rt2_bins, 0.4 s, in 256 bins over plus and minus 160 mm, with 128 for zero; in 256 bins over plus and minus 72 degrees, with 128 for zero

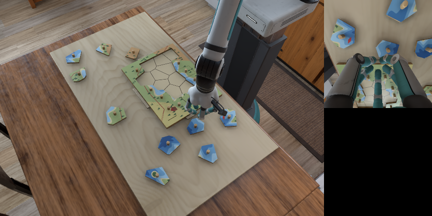R 502 274 83, 0 -1 -100, 59 -81 0, 24, tips 0 -20 146, 19 -6 146, 12 16 146, -12 16 146, -19 -6 147. Base. Camera 893 624 907, -28 -45 -85, -83 55 -1

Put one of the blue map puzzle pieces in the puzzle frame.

0 156 190 124 128 127 173 216 128 128 128 128 128 128 128 128 128 128 128 128 128 128 128 128 128 128
